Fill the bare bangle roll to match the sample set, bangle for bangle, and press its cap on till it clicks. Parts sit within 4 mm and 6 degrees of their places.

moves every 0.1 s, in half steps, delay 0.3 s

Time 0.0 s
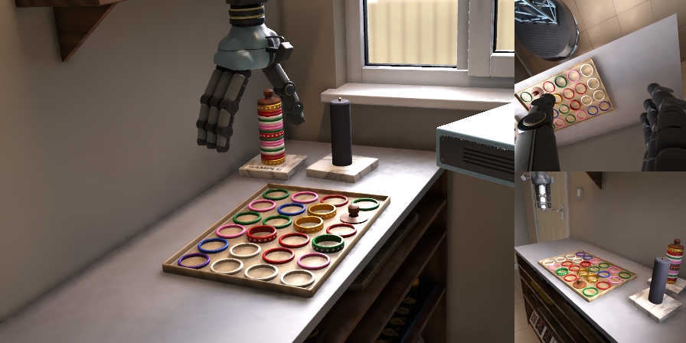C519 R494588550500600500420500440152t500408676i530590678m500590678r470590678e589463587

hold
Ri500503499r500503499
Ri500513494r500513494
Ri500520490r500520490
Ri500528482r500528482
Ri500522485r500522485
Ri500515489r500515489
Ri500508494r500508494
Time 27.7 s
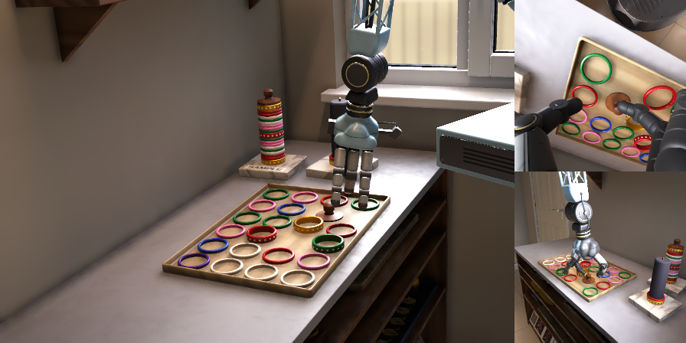C519 R542654644486598511492510401057t500459665i530625657m500539667r470625657e577474619

R484522426495480494500
R489518445498484498500
R491514463498488500500
R496508482
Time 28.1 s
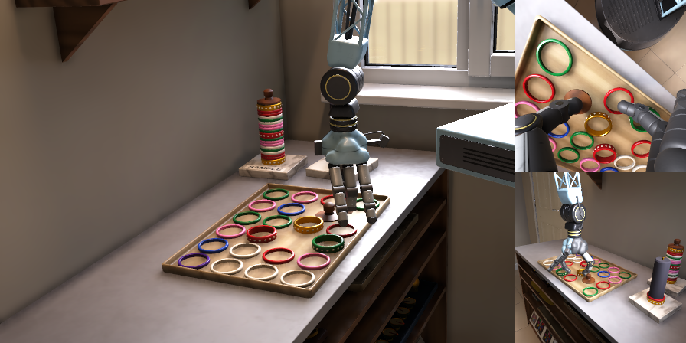C519 R538659621499600501515501401057t500459665i530625657m500539667r470625657e567479610

hold
hold
hold
hold
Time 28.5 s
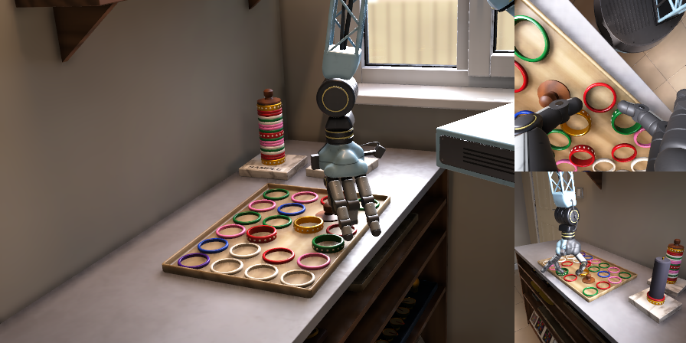C519 R536662614500600500522500402057t500459665i530625657m500539667r470625657e565480608

R500500500
hold
hold
R502518500498500500500
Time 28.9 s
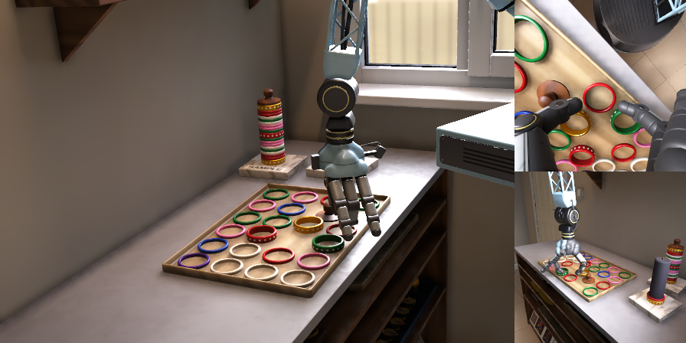C519 R536662614500600500522500402057t500459665i530625657m500539667r470625657e565480608

R502534502
R500532502
R500518498
R502508498
R502504500
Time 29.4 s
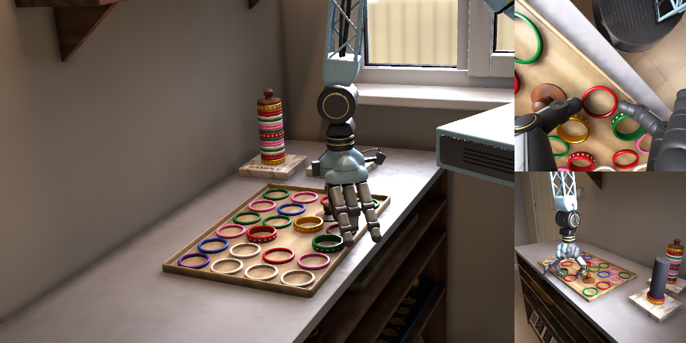C519 R536667615500600499522499402057t500459665i530625657m500539667r470625657e562483610

hold
Rt500504499i500498501m500494499r500499502
Ri500496504m500493499r500495504
Rt500504499i500493505r500493506
Ri500493506r500494505
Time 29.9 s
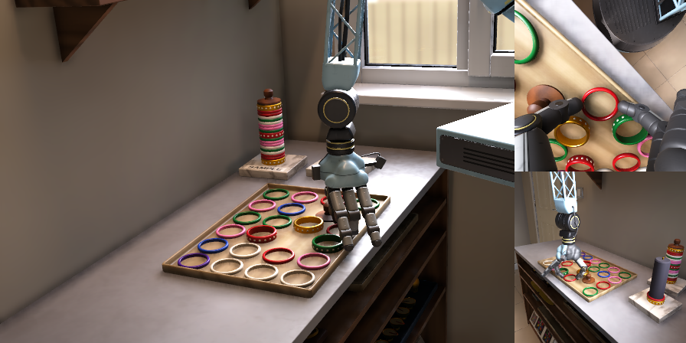C519 R536668614500600499522499402058t500459665i530625657m500540667r470625657e560485611

Ri500493505m500494499
R500500502i500495504
hold
R500498502
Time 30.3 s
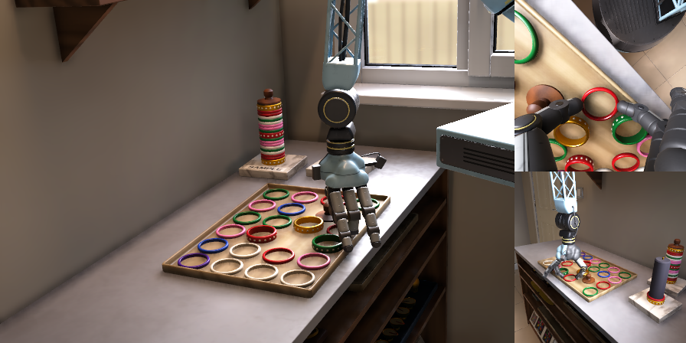C519 R536668614500600499522499402055t500459664i530617663m500538667r470618663e560485611

R500494502t500503499i500498502m500495498r500499500
R500488500t500504499i500496502m500494498r500499501
R502482500502500500500i500496502m500494498r500499501
R502478500t500505498i500497502m500493497r500499500
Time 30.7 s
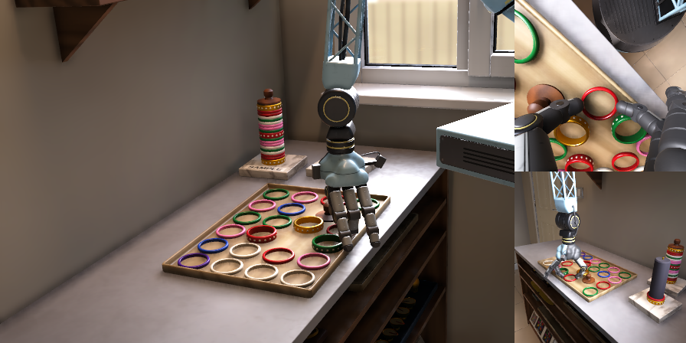C519 R536667614500600499522499402051t500461664i530614666m500536666r470617664e560485611

R500482500t500506498i500495503m500492497r500499501
R498490500t500507498i500493504m500491497r500498501
R500498500t500507497m500489496r500494504
Rt500508497i500493504r500494504
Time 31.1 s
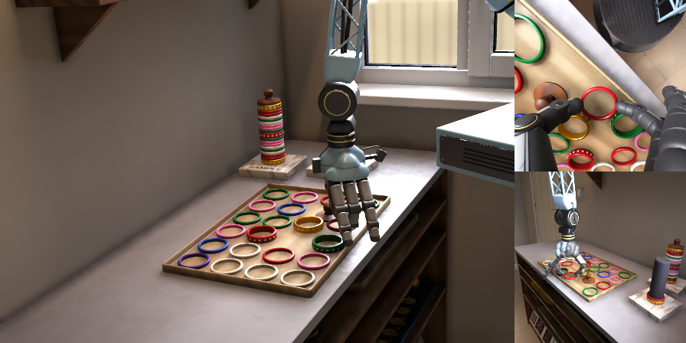C519 R537664614500600500522500402052t500461664i530610668m500536666r470614666e563482610

Rt500509497i500494503m500488496r500493505
R500488502500504500500i500494503r500494504e507492487
R501466506500508500500e527476484
R504444522500518500500i500496502r500499500e551460492
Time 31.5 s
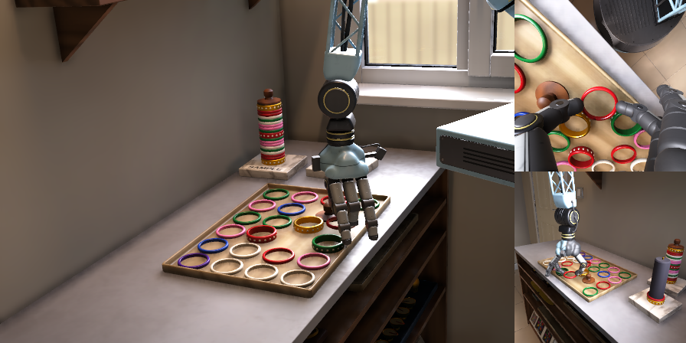C519 R536663614500600500522500402052t500461663i530602673m500536666r470609669e564481609

R504428545500530500500r500499500e568452500
R505424563500536500500
R508428575500538500500r500496502
R509436581500538498500
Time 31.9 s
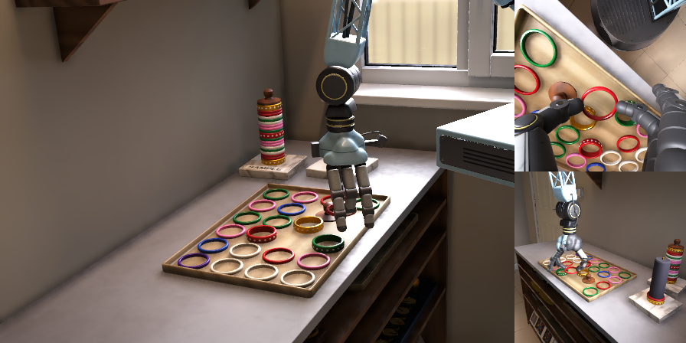C519 R537654618500600500512500401052t500461663i530596675m500536666r470604672e570476607

R507442585500536498500r500495502
R506448589500536498500
R508450591500538500500r500496502
R510454591500538500500r500496502
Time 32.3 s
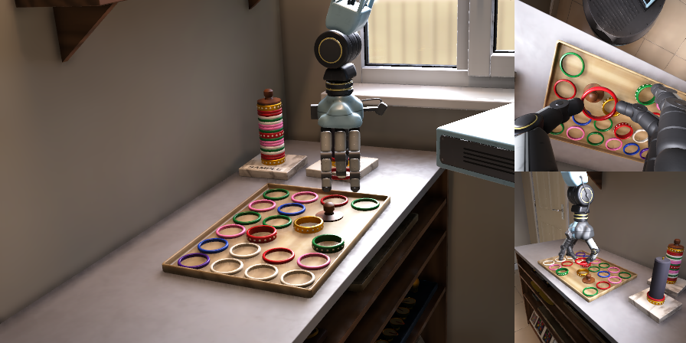C519 R538639634500600500483500401052t500461663i530595676m500536666r470601674e585467609

R510456593502538498500
R508460595502538498500e503500510
R508464597500536500500e499502514
R508468597500536500500
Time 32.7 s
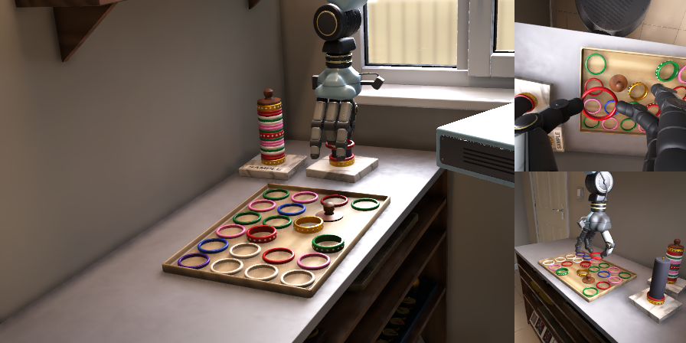C519 R540628654499600499456499410052t500461663i530595676m500536666r470596676e593464613

R510470597502538498500
R509472599502538498500
R509474599500536500500
R509478601500538500500
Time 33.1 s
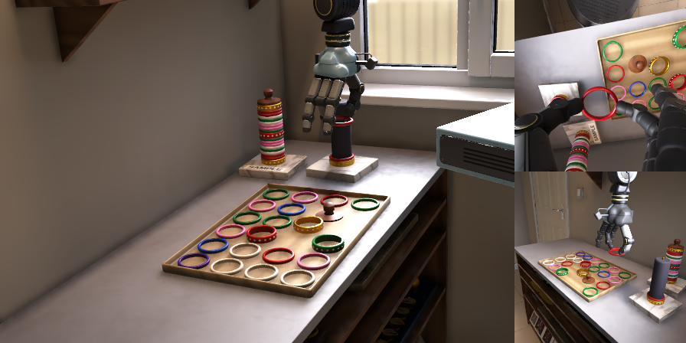C519 R542620676500600499433499426052t500461663i530595676m500536666r470595677e593464616

R509482603502538500500
R508488595502534500500
R507494583500530500500
R506498565500524500500e478522526
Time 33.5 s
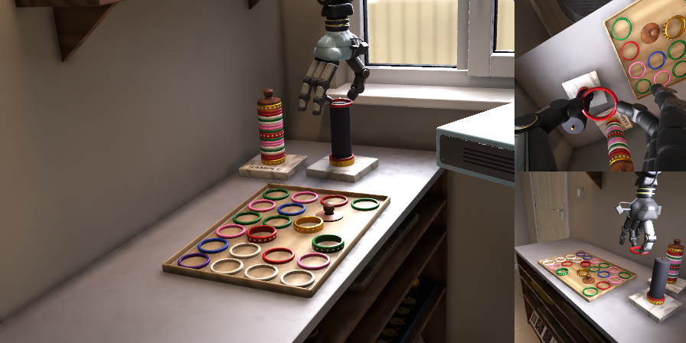C519 R544615698500600499414500449052t500461663i530595676m500536666r470595677e591467624

R504500545502516500500
R502498524502508500500
R501500508
R500500502
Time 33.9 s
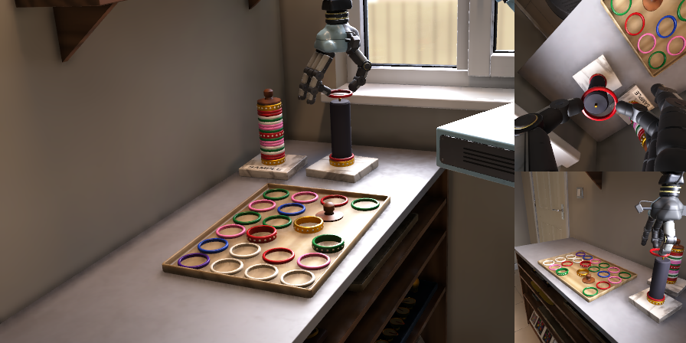C519 R545614714500600499405500468052t500461663i530595676m500536666r470595677e586473632

hold
hold
hold
hold
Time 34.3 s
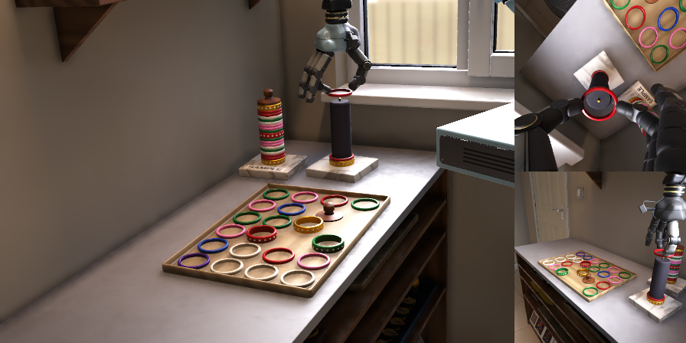C519 R546614716500600500405500470052t500461663i530595676m500536666r470595677e585474633

hold
R500516502
R502532504
R502538504504500500500
R502538500510500503500
R501544494521500508500
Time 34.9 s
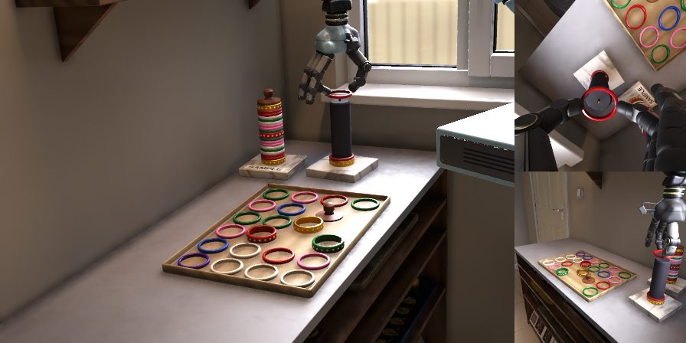C519 R546616717500600500405500470052t500461663i530595676m500536666r470595677e584474633

R501552494533500511500
R501554494537500511500
R499556494537500511500
R501558494539500513500
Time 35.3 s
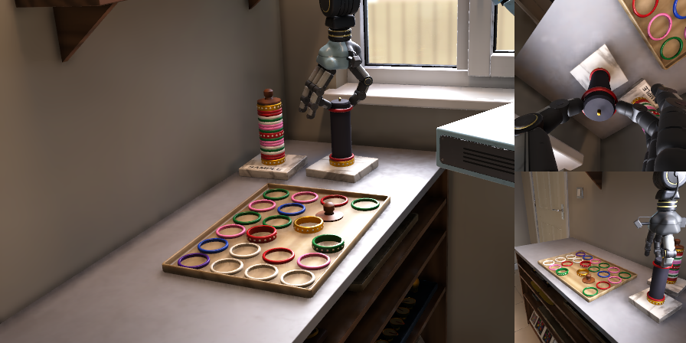C519 R546625717496599511405500470051t500461663i530595676m500536666r470595677e583476634

R501558494539500513500
R500556496539500511500
R500556498537500511500
R500560496537498511500e436558521
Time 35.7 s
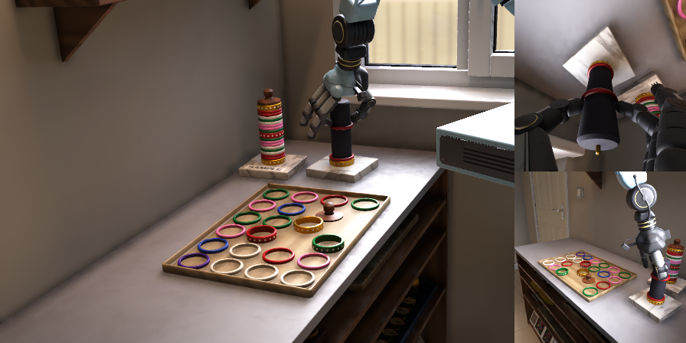C519 R546638716488592538404500470051t500461663i530595676m500536666r470595677e580476632

R500562496535498511500e422574521
R498552498523500508500e438564521
R500536498510500503500t500507497m500490497e467540515
R500518500t500503499m500496499
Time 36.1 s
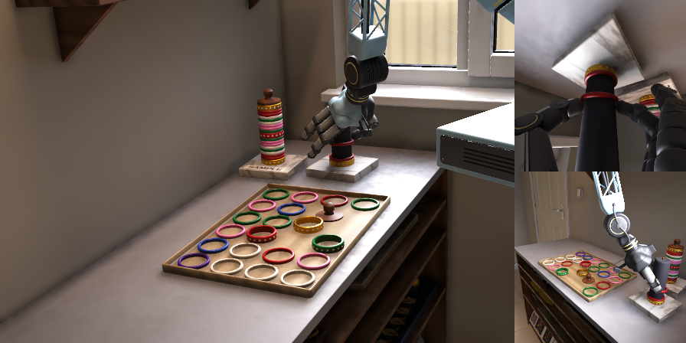C519 R546651716480575563405500470051t500461663i530595676m500536666r470595677e566489637

Rt500500501m500500501
Rm500501502
Rt500500502m500502503
Rt500499502m500502503
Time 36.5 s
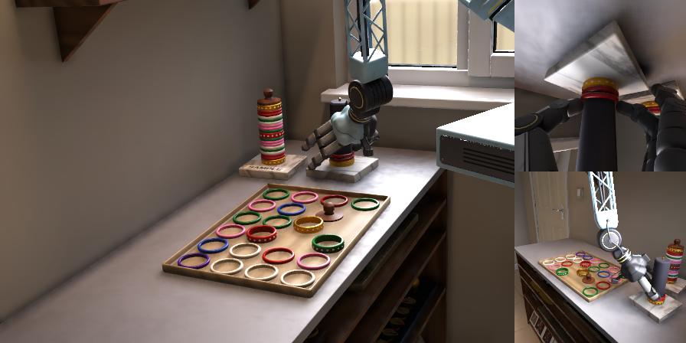C519 R546656716479572566405500470052t500461663i530595676m500536665r470595677e561494639

Rt500499503m500502503
hold
hold
hold
hold
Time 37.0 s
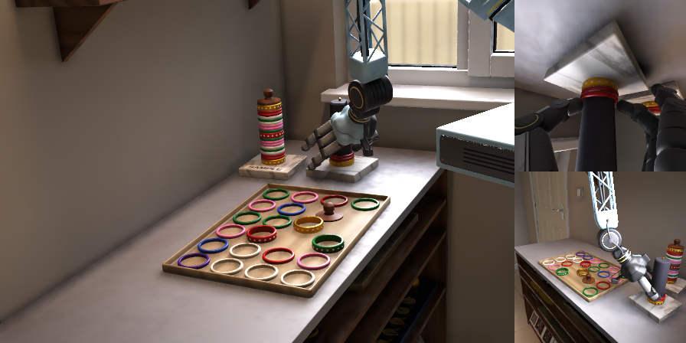C519 R546656716479572566405500470056t500459666i530595676m500539670r470595677e561494639

Rt500501499
Rt500502499
Rt500502498
Rt500501499
R500500498
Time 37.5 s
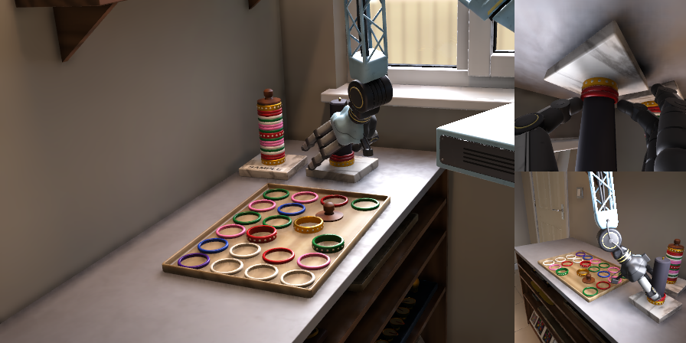C519 R546656716479572566405500470056t500459667i530595676m500539670r470595677e561494639

R495494484498500502500
R491486465494498501500t500499500i500530481m500501498r500528482
R479482442490488495500t500501500i500529481m500499500r500529481
R467484423489478487500t500503499i500520487m500495499r500521486
R461490416489472483500i500499500r500501499
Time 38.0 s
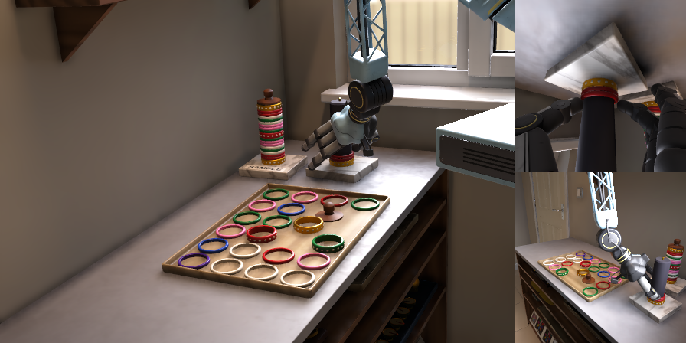C519 R546656715479572566405499470056t500459666i530595676m500539670r470595677e562494638

R459494416489470483500t500504499i500492506m500495499r500492506
R459494418489468483500t500503499i500492506m500496499
R457496416489468483500t500497500i500508494m500505500r500508494
R457498418489468483500m500505498
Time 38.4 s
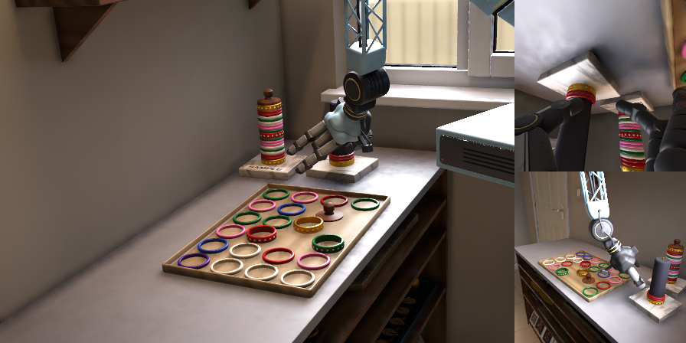C519 R539653699476579557410504457052t500461666i530620661m500536669r470620661e564487628

R457500420489468483500
R457500420489468485500
R455500420491468485500m500501500
R455500422491468485500i500501499
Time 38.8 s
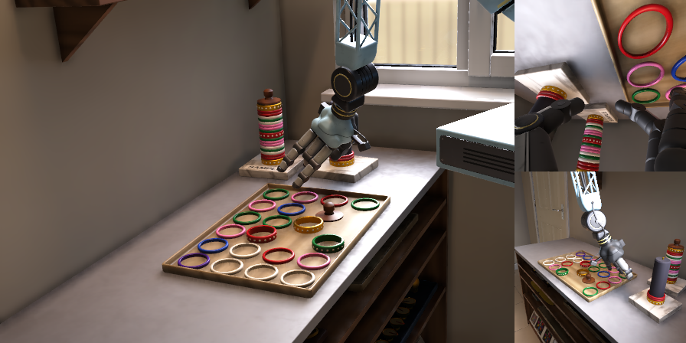C519 R530652681474585545424511436053t500461665i530621660m500537668r470621660e564483616

R455502422491468483500
R456504424491470483500
R457504422491470485500
R454504424491468485500
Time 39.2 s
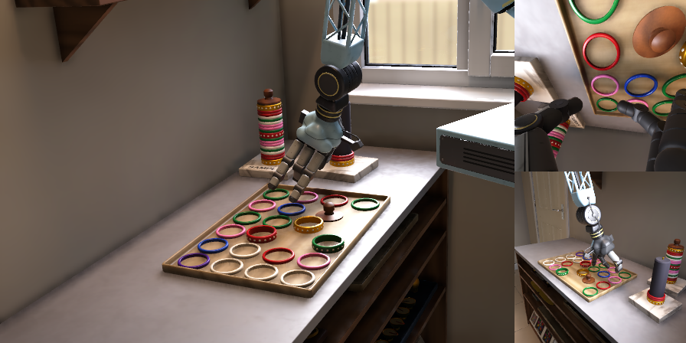C519 R520653663475591533444514419057t500458666i530624657m500539667r470624658e563481607

R454506424491468483500
R454506424491468483500e487510487
R454506424489468485500e487510493
R456508426489468485500e484514499
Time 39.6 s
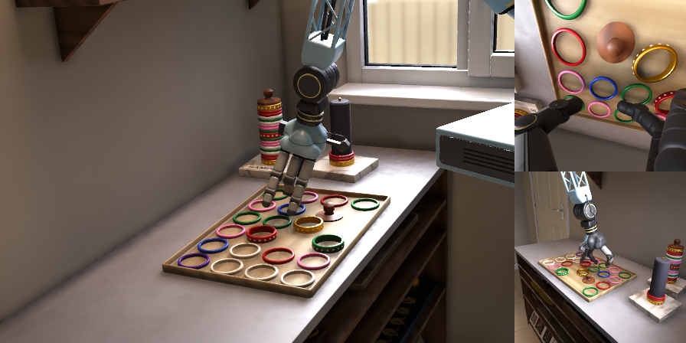C519 R511654646480595522466515407057t500458665i530623658m500539667r470624657e562482600

R456510426489470485500e482518502
R454510428489470485500e479520506
R456510428489468485500e475524508
R456512428489468487500e471528508
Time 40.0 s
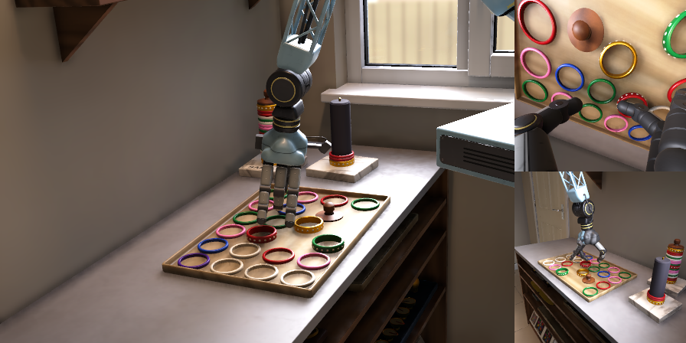C519 R501655629488599512492511401057t500458665i530623658m500539667r470624657e558484597

R454514426491468489500e472530504
R458516430493470493500e472530494
R465516441496474498500e477524486
R474514456498480502500
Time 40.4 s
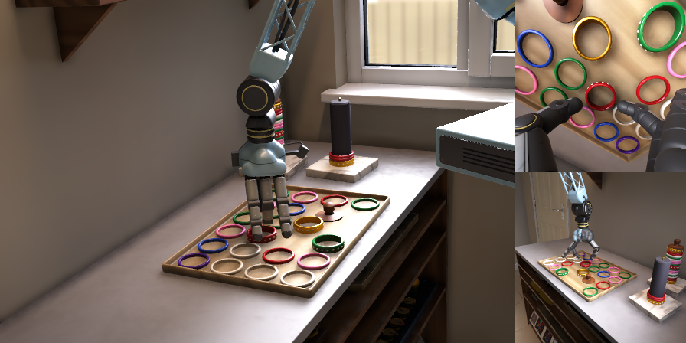C519 R490658610499600502520503402057t500458665i530623658m500539667r470624657e551491597

R485510471500488502500
R493506485500494502500
hold
hold
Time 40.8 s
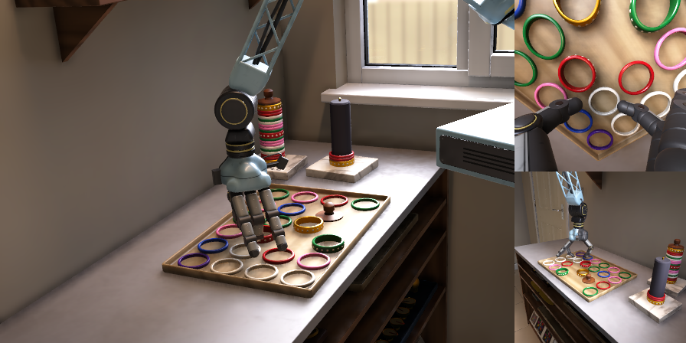C519 R483661599500600500536500407057t500458665i530623658m500539667r470624657e548495595

hold
hold
hold
hold
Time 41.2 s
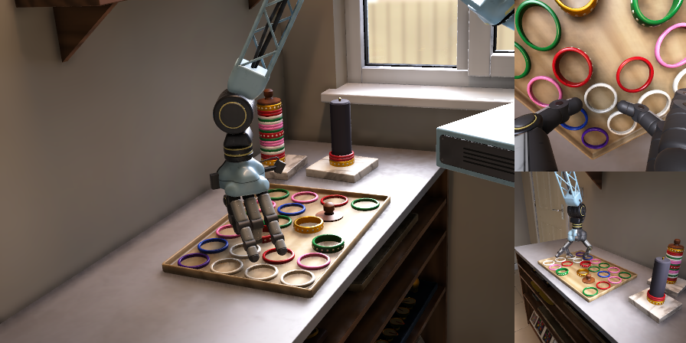C519 R483662597500600500539500408057t500458665i530623658m500539667r470624657e547496594

R500508498
R503516494
R502520496498500498500
R502520498
R500520502498500500500
R500516500
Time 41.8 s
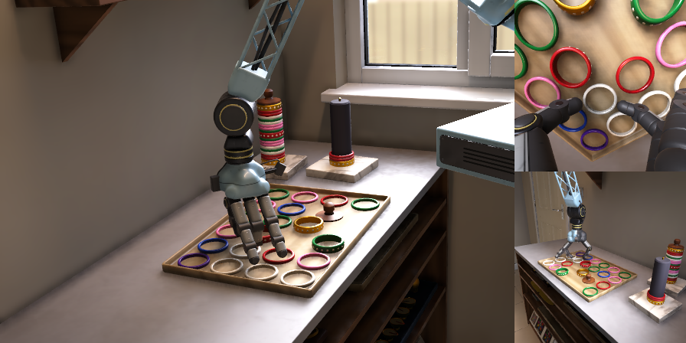C519 R483664596500600500539500408057t500458665i530623658m500539667r470624657e546497594

hold
R502502500
Rt500502499m500498500
Rt500505498i500499501m500494498r500498501
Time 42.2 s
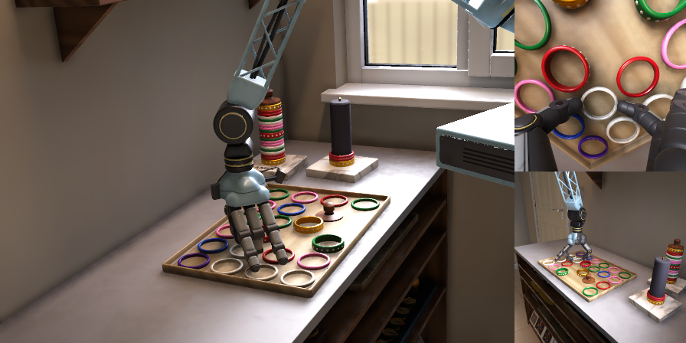C519 R483668596500600499538499408057t500458665i530623658m500539667r470624657e544500595

Ri500497502r500496503
Ri500496503m500494499r500496504
Ri500497503m500495499r500493506
R500502500t500503499i500493505m500495499r500492506
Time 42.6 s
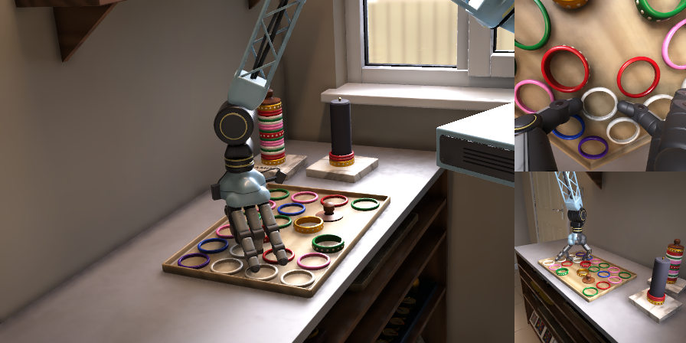C519 R483668596500600499539499408055t500460664i530623659m500538667r470623659e544500595

R500500500t500503499i500492506m500494498r500494505
R500498500t500505499m500493498r500495503
R500496500t500506498i500492505m500492497r500495504
R502488500502500500500i500493504m500491497r500497502
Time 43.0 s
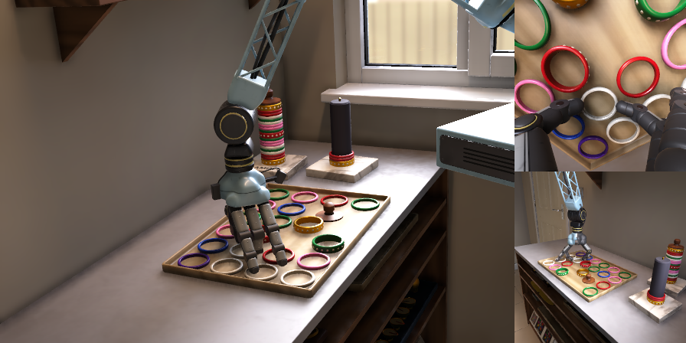C519 R483668596500600499539499408052t500461663i530617664m500536666r470615665e544500595

R502482500t500507498i500493504m500490497r500495503
R500478500t500508497i500492504m500489496r500498501
R500478502i500493504m500488496r500496503
R500486500t500509497i500493504r500494503
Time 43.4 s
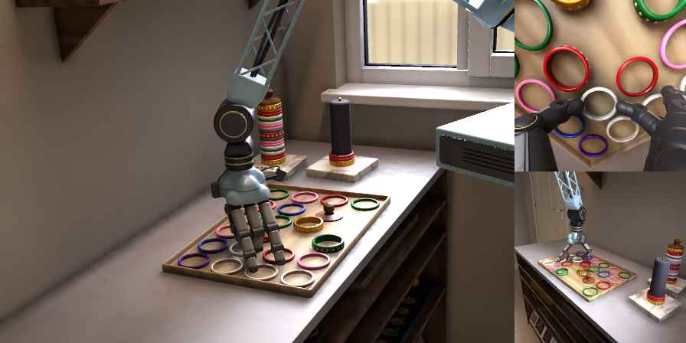C519 R483666596500600500539500408052t500461663i530607670m500536666r470610669e545498594

Ri500494503r500495503
R500500500r500499501
Ri500496502r500496502
R502496502r500497501
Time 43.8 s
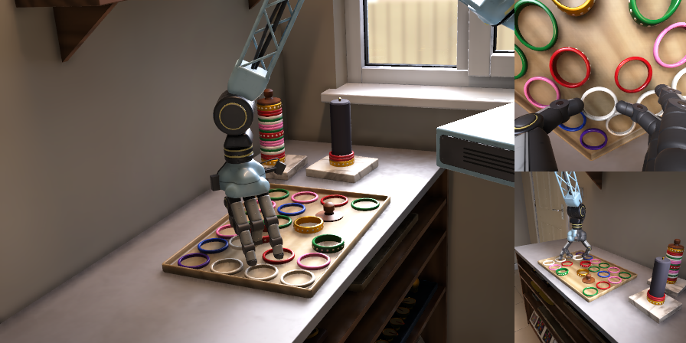C519 R483663596500600500539500408052t500461663i530599674m500536666r470603673e547496594

R503478506500506500500r500502498
R509456515500512500500
R521436538500522500500e542454500
R531428559500532500500e554446507
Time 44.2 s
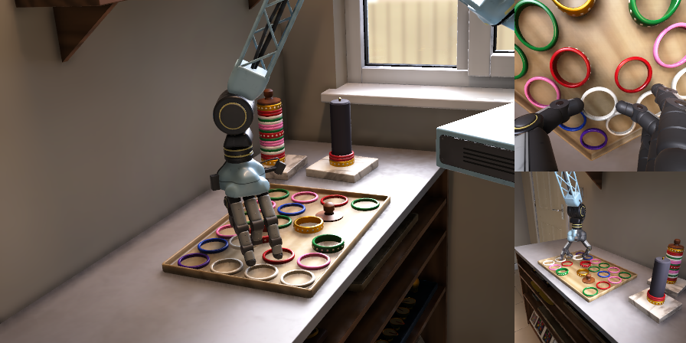C519 R483662596500600500538500408052t500461663i530595676m500536666r470598676e547496594

R540430572500536500500
R541438580500538500500
R543446584500538498500
R545450586500536498500
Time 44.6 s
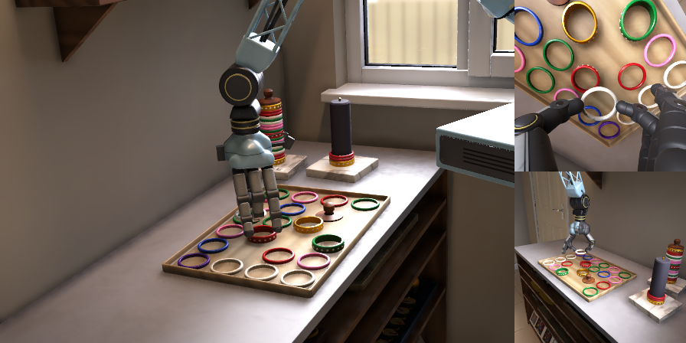C519 R488648606500600500520500402052t500461663i530595676m500536666r470601674e555487595

R546454590500536500500
R548458589500536498500e539474517
R546460590500536498500e533478515
R546462590500536498500e532480519
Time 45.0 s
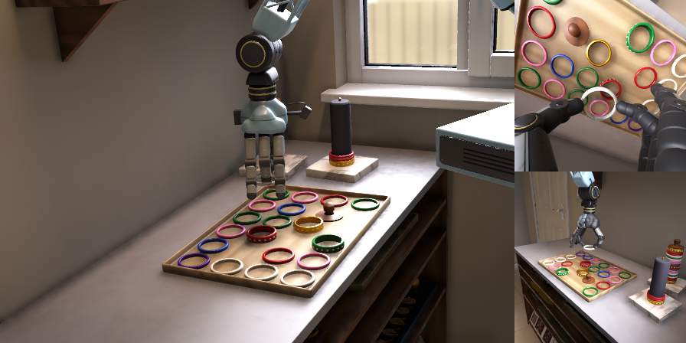C519 R497636625499600500492500400052t500461663i530595676m500536666r470601674e567478601

R550466593500536498500e530482521
R548468593500538500500
R546470592502536500500
R548472595502536498500
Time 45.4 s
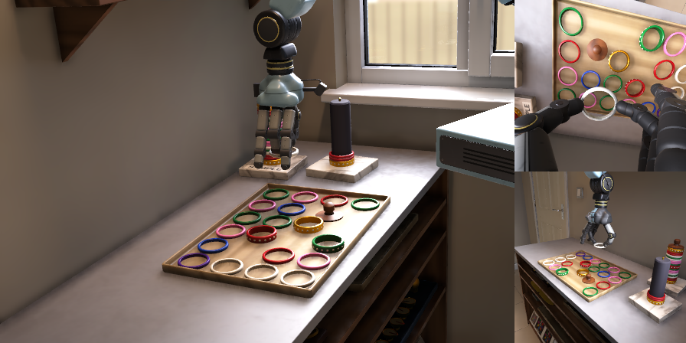C519 R508628645500600499464499407052t500461663i530595676m500536666r470601674e575472606

R548472595500536498500
R548474595500536498500e512498523
R550478595500538500500e508500523
R550480595500538500500e506502527
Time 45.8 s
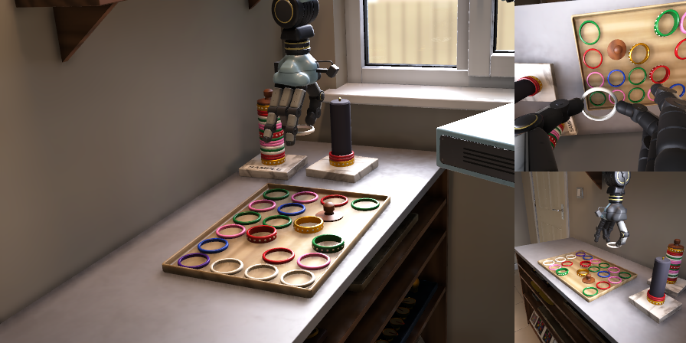C519 R519621665500600500440500420052t500461663i530595676m500536666r470601674e581470612

R550482597500536500500e503506530
R550486597500536498500
R550488597502536498500
R550490593502534498500
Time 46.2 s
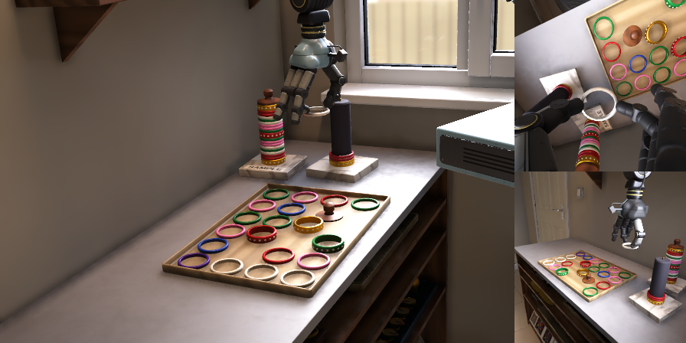C519 R530616686499600499420499441052t500461663i530595676m500536666r470601674e584469618

R545494584502532500500
R536496571500526500500
R526498550500518500500
R517500532502512500500e491508511
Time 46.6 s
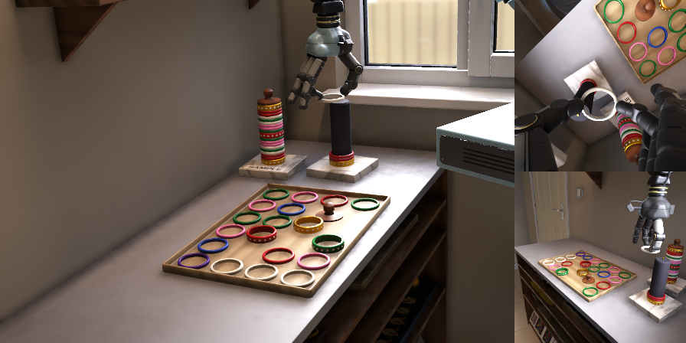C519 R540614707500600500407500464052t500461663i530595676m500536666r470601674e584472626

R509500515502506500500
hold
hold
hold
